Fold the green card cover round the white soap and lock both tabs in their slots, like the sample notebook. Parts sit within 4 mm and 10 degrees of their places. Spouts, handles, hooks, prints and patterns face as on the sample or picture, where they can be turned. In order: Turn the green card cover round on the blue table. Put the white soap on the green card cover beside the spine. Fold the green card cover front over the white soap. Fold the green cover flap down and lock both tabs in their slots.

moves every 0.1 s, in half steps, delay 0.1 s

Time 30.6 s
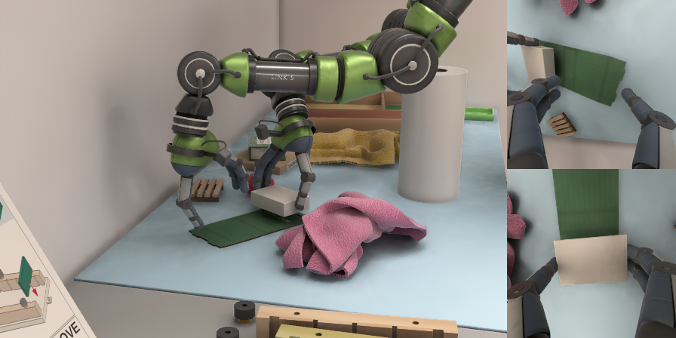C517 R512613581479596482436501577091t500446645i512554647m488554647e585544649 L483606556535589530432546442092t500555646i512446647m488445647e561543561

L502496500i500498500
hold
hold
hold
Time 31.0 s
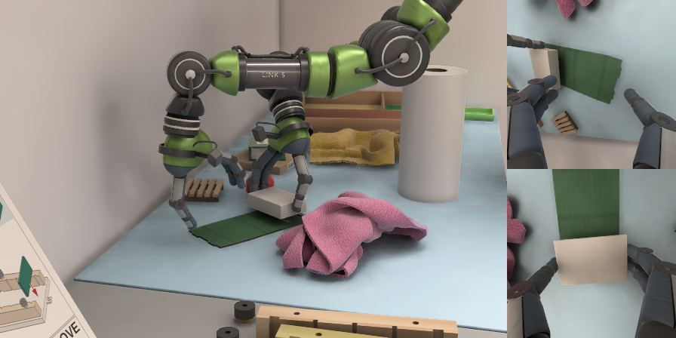C517 R512613581479596482436501577091t500446645i512554647m488554647e585544649 L483605555536588530432547444098t500558645i512443647m488443646e560542561

hold
R504506500500502500500 L500502502500504500500t500491500i500508500m500509500
R506514498500504500500 L498504502500506500500t500488500i500512500m500513500
R506516496500506500500 L500506502500506500500t500488499i500512500m500513499
R504514498t500516500i500486500m500486500 L502506502t500497500i500502500m500503500
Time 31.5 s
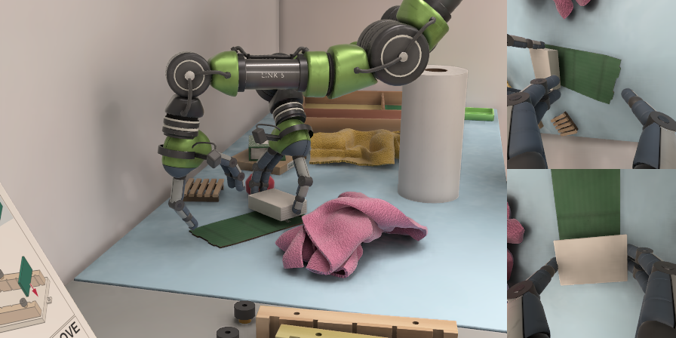C517 R512615580479596482437501578091t500446645i512554647m488554647e585543648 L482606555537588529431547445081t500549645i512451647m488452646e560542561

R504508500t500505500i500495500m500495500 L504506502t500490500i500508500m500508500
Rt500499500i500501500m500501500 Lt500496500i500502500m500503500
Rt500498500i500502500m500502500 Lt500490499i500507500m500508500
Rt500497500i500503500m500503500 Lt500503499i500500499m500499499
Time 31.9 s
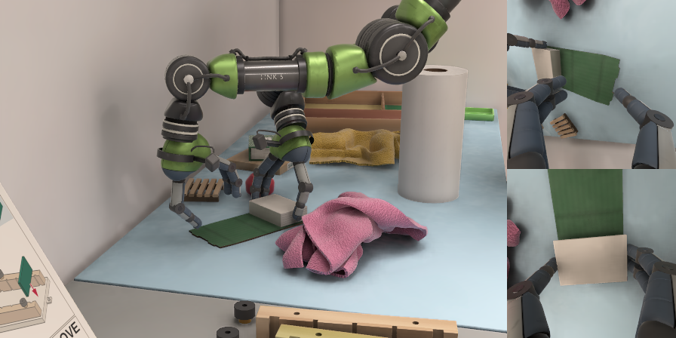C517 R512617580479596483438501579094t500444645i512555646m488555646e585543648 L482608555537588529430547446067t500541645i512457647m488458646e559542561

Rt500496500i500504500m500504500
Rt500496500i500504500m500504500 Lt500505500
Ri500502500m500502500
hold
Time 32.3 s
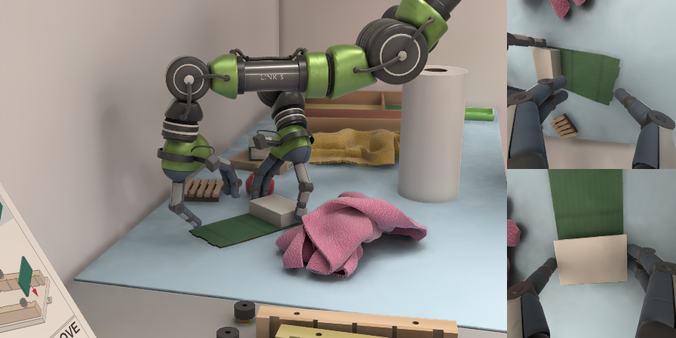C517 R512617580479596483438501579103t500440645i512559647m488559647e585543648 L482608555537588529430547446070t500544645i512457646m488457645e560542561

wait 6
R502484502500500502500t500496500i500504500m500504500 Lt500492489i500508489m500508489
R502472502498498504500 L502502504t500488485i500512485m500512485
R500466506495492508500i500503500m500503500 L504504504t500489486i500511486m500511487
R499470510491486515500 L504504504t500499500i500499500m500500499
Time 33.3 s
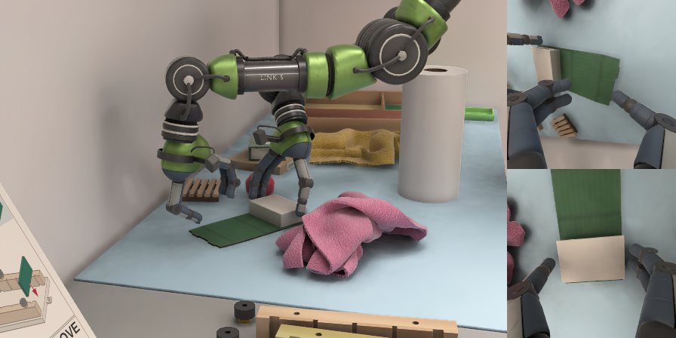C517 R512613580477595481437500578110t500436645i512563647m488563647e586545649 L482608555537588529430547446048t500533632i512469633m488469632e559541561

R497476512488478523500 L504504502t500495498i500503499m500503499
R495480512484474527500 L504506502t500500499i500500499m500499499
R493486515482472529500 L504508502t500493495i500505496m500505497
R489486517482472529500 L504510504t500491495i500507497m500507497
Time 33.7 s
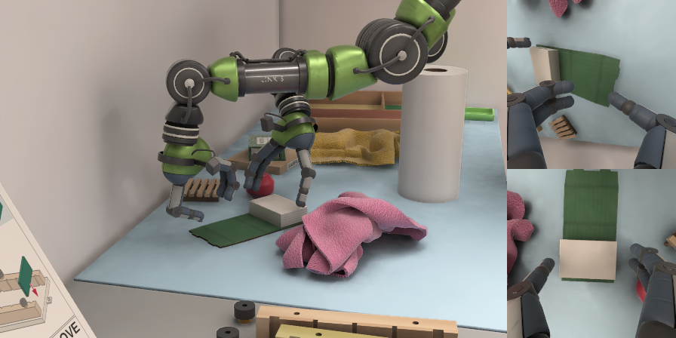C517 R510610582467589469427496568110t500436645i512563647m488563647e591549654 L482610555537588529430547446044t500531630i512470632m488470631e559542561

R489486517482472531500 L502510504t500500499i500500499m500501499
R489486517482470531500 L502510504i500499500
R489486517482470531500 L502510502
R489486517482470529500 L504512502
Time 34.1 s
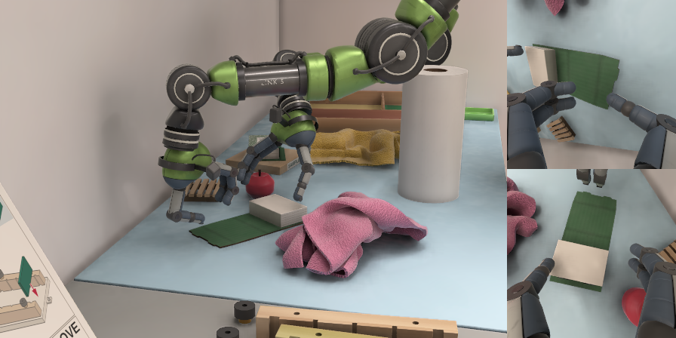C517 R508607584458577453417488554110t500436645i512563647m488563647e594552658 L482612555537588529431547446042t500530629i512471631m488471630e559541561

R487488517482472529500 L504510502
R489490517482472531500 L504510502
R489492517482472531500 L504508504
R489494515484472531500 L504508504
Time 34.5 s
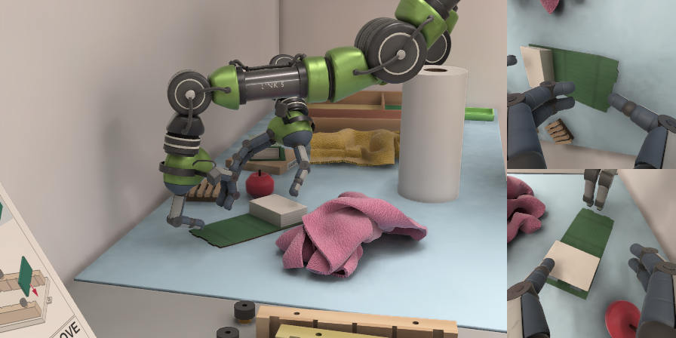C517 R505605586454563437412477541110t500436645i512563647m488563647e594553662 L483614555537588529431547446043t500530629i512471631m488471630e559541561

R489496515484472529500 L502506504500502502500
R491496513484472529500 L502506502
R493500511486476525500 L504504502
R497502508487482519500 L504506502
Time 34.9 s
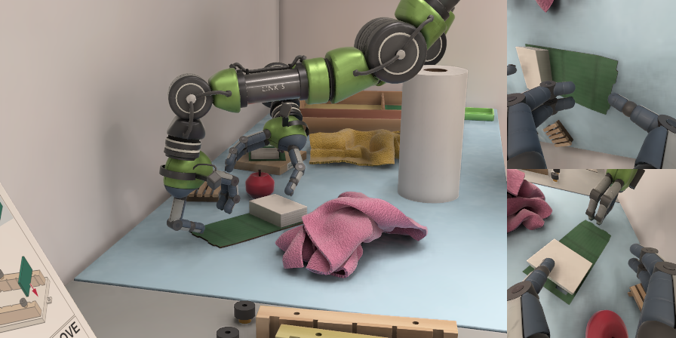C517 R503605588456548424411464529110t500436645i512563647m488563647e592552664 L483616556537588529430547446043t500530629i512471631m488471630e559541561

R500508506493490511500 L504512502
R502510504 L504520504
R502512502500498502500 L506520504
R502512502 L506514504
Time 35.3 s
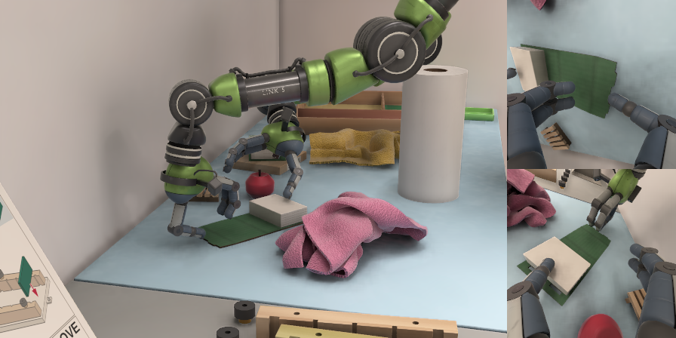C517 R503606588458544421412461526110t500436645i512563647m488563647e590551664 L483619556537588529430547446043t500530629i512471631m488471630e559541561

R502512502 L506506504
R504512502 L508502505
L511500507
L511498509
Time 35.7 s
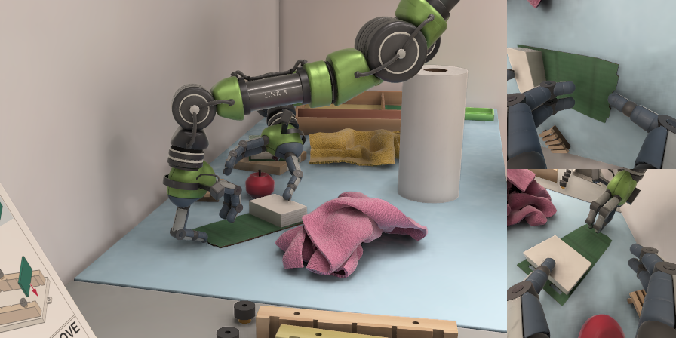C517 R503607588458543420411462526109t500437645i512563647m488563647e589550664 L484620556537589529430547446043t500531629i512471631m488471630e559541561

hold
R502510502
Rt500498500 L506502504500500498500
Lt500498500
hold
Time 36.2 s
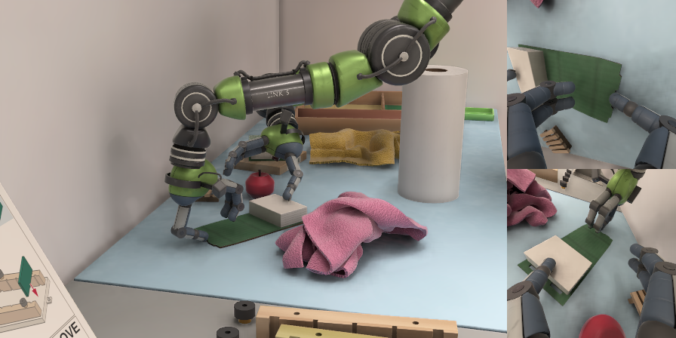C517 R503607588459544420411463525109t500437645i512563647m488563647e588550664 L484620557536589528430546446044t500532629i512471631m488471630e560542562

L506500504t500497500
R502510502t500497500 L506492506
R502512502 L508482505
L508474505t500496500
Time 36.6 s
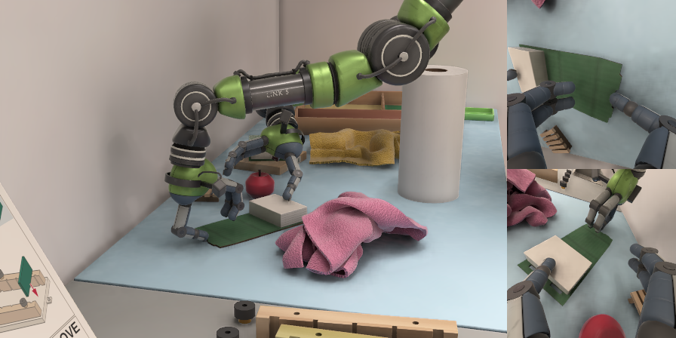C517 R502607588459544420411463525109t500436646i512563647m488563647e588550664 L484618557537589528430546446045t500533630i512471631m488471630e561543562

L511468507t500495500
L511466509
L513464509t500493499
Rt500497499 L517460513
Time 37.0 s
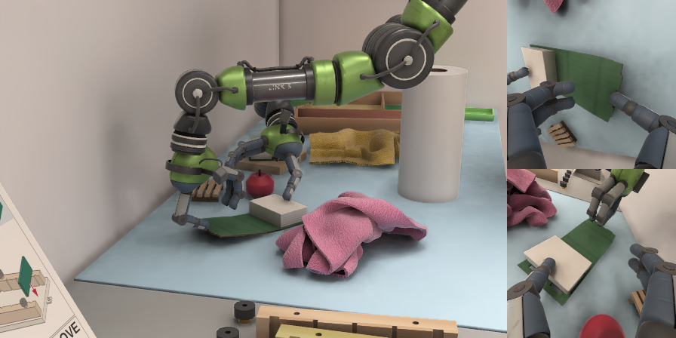C517 R502607588459544420411463526109t500437646i512563647m488563647e588550664 L485613558537589528430546446043t500531631i512471631m488471630e563544563

L517454513
Rt500496499 L517452515t500501499
L521456514t500503500
L523460516
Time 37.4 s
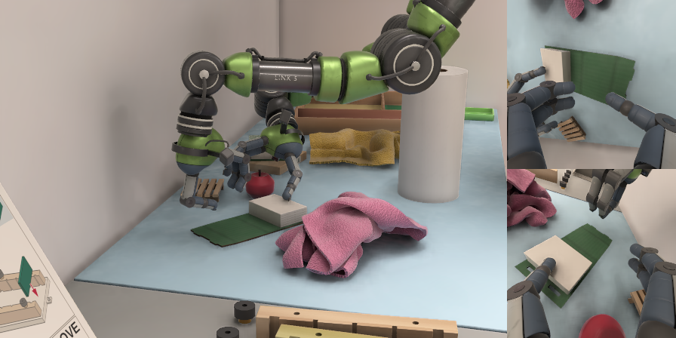C517 R502607588459543420411463526109t500437646i512563647m488563647e588550664 L489605560537589528430546446041t500528629i512471631m488471630e566547564

Rt500495499 L525464518t500502500
L526468520
L523472518
L502486502
